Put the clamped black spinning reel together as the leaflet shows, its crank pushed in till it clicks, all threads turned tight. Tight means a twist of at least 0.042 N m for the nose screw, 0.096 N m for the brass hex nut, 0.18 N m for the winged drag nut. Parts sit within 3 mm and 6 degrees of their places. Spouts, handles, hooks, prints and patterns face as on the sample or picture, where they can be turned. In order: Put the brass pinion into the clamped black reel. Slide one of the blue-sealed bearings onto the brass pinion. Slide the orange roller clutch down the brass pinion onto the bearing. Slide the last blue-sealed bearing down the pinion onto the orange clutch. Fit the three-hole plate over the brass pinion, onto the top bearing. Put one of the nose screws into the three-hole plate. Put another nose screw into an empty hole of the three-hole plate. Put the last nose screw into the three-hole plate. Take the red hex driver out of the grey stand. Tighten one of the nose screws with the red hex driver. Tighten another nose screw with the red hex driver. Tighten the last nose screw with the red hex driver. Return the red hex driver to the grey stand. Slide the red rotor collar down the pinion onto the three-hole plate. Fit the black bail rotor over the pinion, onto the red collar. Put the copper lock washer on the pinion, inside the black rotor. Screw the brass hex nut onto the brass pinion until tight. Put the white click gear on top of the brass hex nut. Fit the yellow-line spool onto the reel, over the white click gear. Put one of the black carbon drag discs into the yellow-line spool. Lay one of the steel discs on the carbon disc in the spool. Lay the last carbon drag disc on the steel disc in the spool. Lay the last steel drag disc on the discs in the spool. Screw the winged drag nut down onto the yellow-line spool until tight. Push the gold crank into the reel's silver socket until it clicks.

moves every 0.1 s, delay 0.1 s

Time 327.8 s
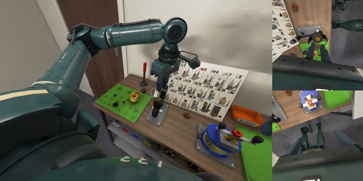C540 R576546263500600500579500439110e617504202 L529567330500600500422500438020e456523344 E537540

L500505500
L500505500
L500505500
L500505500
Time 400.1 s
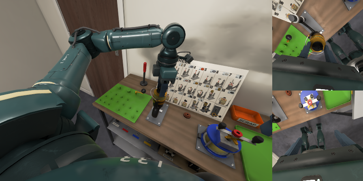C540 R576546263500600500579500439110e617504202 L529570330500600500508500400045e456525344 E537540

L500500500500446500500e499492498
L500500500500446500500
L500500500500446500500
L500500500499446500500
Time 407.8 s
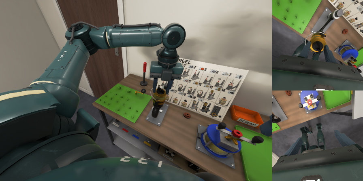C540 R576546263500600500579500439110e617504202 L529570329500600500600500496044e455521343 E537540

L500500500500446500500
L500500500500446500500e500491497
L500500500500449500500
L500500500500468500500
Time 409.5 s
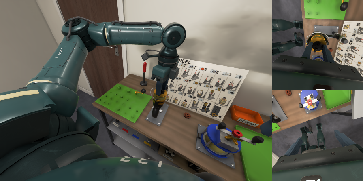C540 R576546263500600500579500439110e617504202 L529570330500600500575500567034e455518342 E537540

L500500500500554500500
L500500500500554500500e500506502
L500500500500554500500
L500500500500554500500
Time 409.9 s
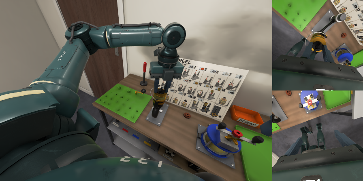C540 R576546263500600500579500439110e617504202 L529570330500600500599500490034e455521343 E537540

L500500500500555500500e501505501
L500500500500554500500
L500500500500554500500
L500500500500554500500e502504501
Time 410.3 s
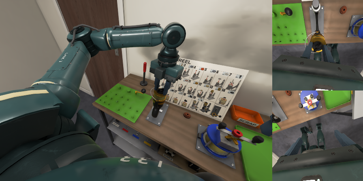C540 R576546263500600500579500439110e617504202 L529570330499600500560500420034e455523344 E537540

L500500500500555500500
L500500500500554500500
L500500500500554500500
L500500500500555500500e501504501
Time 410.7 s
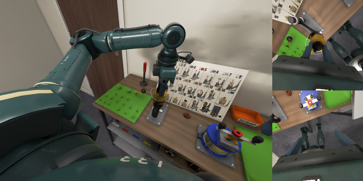C540 R576546263500600500579500439110e617504202 L529570330500600500482500402034e456526345 E537540

L500500500500555500500
L500500500500554500500
L500500500500554500500e500505501
L500500500500555500500
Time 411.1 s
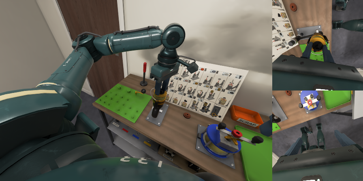C540 R576546263500600500579500439110e617504202 L529570330500600500415500447034e457529345 E537540

L500500500500554500500
L500500500500555500500e502503500
L500500500500554500500
L500500500500554500500
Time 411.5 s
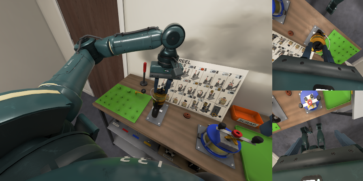C540 R576546263500600500579500439110e617504202 L529570330500600500404500527034e457531345 E537540

L500500500500554500500
L500500500500554500500e502502500
L500500499500554500500
L500500499500551500510
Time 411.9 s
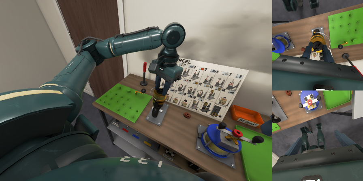C540 R576545263500600500579500439110e617504202 L529570330500600500454500589034e458533346 E537540

L500500500500532500500
L500500500500511500500
hold
L500501500500496500500
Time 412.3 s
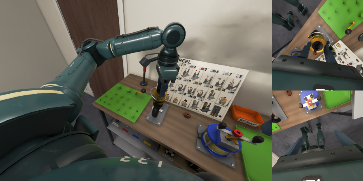C540 R576545263500600500579500439110e617504202 L529570330500600500502500600044e458534346 E537540

L500500500500477500500e498497500
L500500500500457500500
L500500500500449500500
L500500500500447500500e499493499
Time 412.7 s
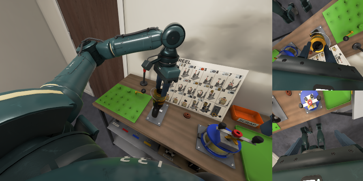C540 R576546263500600500579500439110e617504202 L529570330500600500469500595044e458534346 E537540

L500500500500446500500
L500500500500446500500
L500500500500447500500
L500500500500447500500e498493499
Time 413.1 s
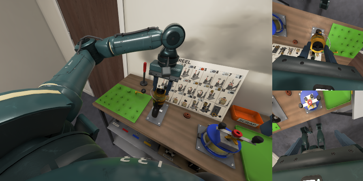C540 R576546263500600500579500439110e617504202 L529570330500600500409500542044e457532345 E537540

L500500500500446500500
L500499500500447500500
L500500500500447500500
L500500500500446500500e498493499
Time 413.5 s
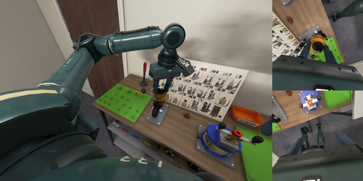C540 R576546263500600500579500439110e617504202 L529570330500600500407500464044e457529345 E537540

L499500500500447500500
L499500500500447500500
L500500500499446500500e498495499
L500500500499446500500
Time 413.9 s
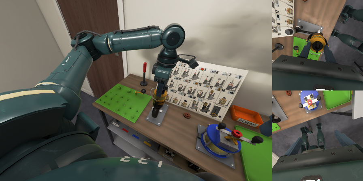C540 R576546263500600500579500439110e617504202 L529571330500600500462500407044e456527345 E537540

L500500500500447500500
L500500500500447500500e499493498
L500500500500447500500
L500499500500447500500
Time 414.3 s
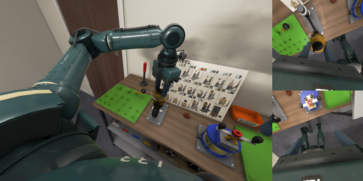C540 R576546263500600500579500439110e617504202 L529570330500600500542500409044e455525344 E537540

L501500500500447500500
L500500500500446500500e500492498
L500500500500447500500
L500500499500447500500
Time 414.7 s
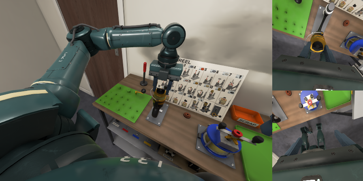C540 R576546263500600500579500439110e617504202 L529570330500600500595500469044e455522343 E537540

L500500500500447500500e499493498
L500500500500451500500
L500500500500469500500
hold
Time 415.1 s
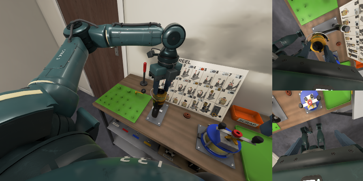C540 R576546263500600500579500439110e617504202 L529570330499600500589500545044e455519343 E537540

hold
L500500500500500500500
hold
L500500500500500500460
L500500500500500500460
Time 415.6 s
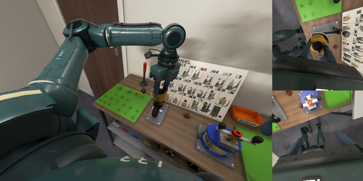C540 R576546263500600500579500439110e617504202 L529571330499600500585501553044e455519343 E537540

L500500500500500500461
hold
L500500500500504500500
L500500500500520500500
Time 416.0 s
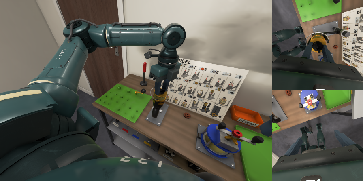C540 R576546263500600500579500439110e617504202 L529571330499600500585501553034e455519343 E537540

L500500500500537500500e499503501
L500500499500545500500
L500500499500546500500
L500500500500547500500
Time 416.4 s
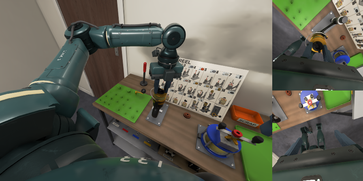C540 R576546263500600500579500439110e617504202 L529571329500600500600500500034e455520343 E537540

L500500500500547500500e500504501
L500500500500547500500
L500500500500547500500
L500500500500546500500
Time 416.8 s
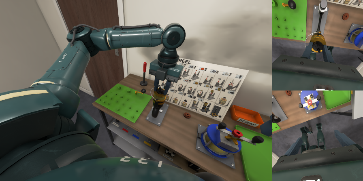C540 R576546263500600500579500439110e617504202 L529570330500600500575500434034e455523344 E537540

L500500500500545500500e500503501
L500500500500539500500
L500499500500531500500
L500499500500527500500
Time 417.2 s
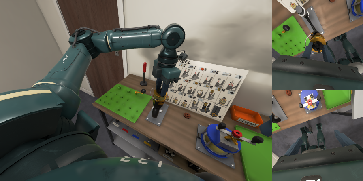C540 R576546263500600500579500439110e617504202 L529571330500600500523500403034e456525344 E537540

L500499500500527500500
L500499500500527500500
L500499500500526500500
L500499500500526500500e500500500
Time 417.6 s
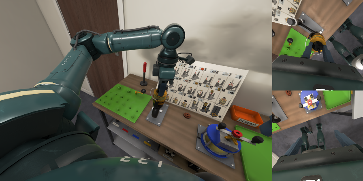C540 R576546263500600500579500439110e617504202 L529571330500600500482500402034e456527345 E537540

L500499500500527500500
L500499500500527500500
L500499500500527500500
L500499500500527500500
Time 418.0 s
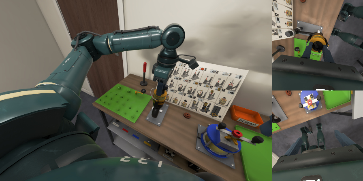C540 R576546263500600500579500439110e617504202 L529571330500600500444500417034e456528345 E537540

L500499500500527500500
L500499500500527500500e500500500
L500499500500526500500
L500499500500526500500
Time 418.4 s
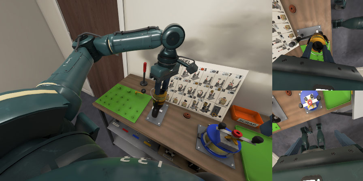C540 R576546263500600500579500439110e617504202 L529571330500600500415500447034e456529345 E537540

L500499500500527500500
L500499500500528500500
L500499500500527500500
L500499500500527500500e500500500
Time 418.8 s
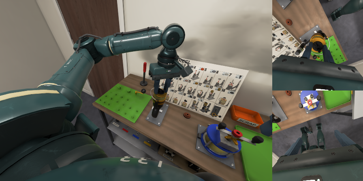C540 R576546263500600500579500439110e617504202 L529571330500600500401500485034e457531345 E537540

L500499500500526500500
L500499500500520500500
L500500500500495500500
hold
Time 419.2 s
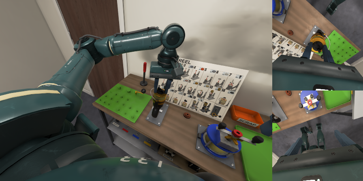C540 R576546263500600500579500439110e617504202 L529571330500600500401500514034e457531345 E537540

hold
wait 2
L500500500500503500500
L500500500500508500500
L500500500500511500500
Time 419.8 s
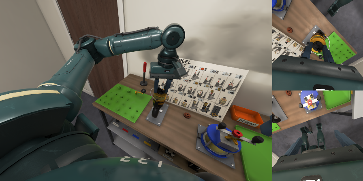C540 R576546263500600500579500439110e617504202 L529571330500600500400500507034e457531345 E537540

L500500500500511500500
L500500500500507500500
hold
hold
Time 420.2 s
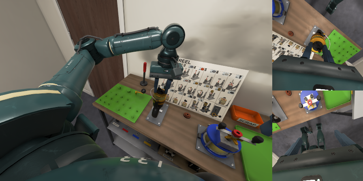C540 R576546263500600500579500439110e617504202 L529571330500600500402500519034e457532345 E537540

L500500500500502500510
L500500500500502500509
hold
hold
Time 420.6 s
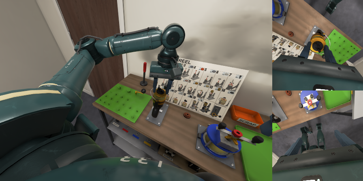C540 R576546263500600500579500439110e617504202 L529571330500600500402500520043e457532345 E537540

L499493500500500500500
L498481502
L494479511498495497480
L485487526495486493500e470501498
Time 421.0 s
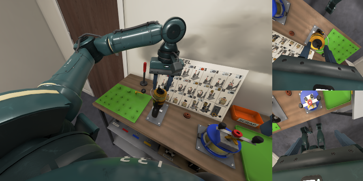C540 R576546263500600500579500439110e617504202 L528565331500600499402501519039e457530345 E537540

L478498537492479491500e457508496
L476507540490478490500e456515494
L478517537488479491500e463517493
L480525534487479493500
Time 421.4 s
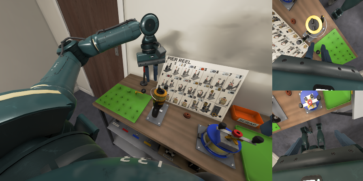C540 R576546263500600500579500439110e617504202 L519566346516598488402514488023e441533344 E537540

L482531530486480494500
L483533529485481494500
L483533529485481494500
L483533530486480494500
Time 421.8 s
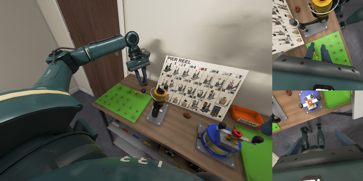C540 R576546263500600500579500439110e617504202 L511579360531591473412517456023e430541340 E537540

L483532530486480494500
L483532530485481494500
L484532529486481495500
L484532530486481495500e503511500
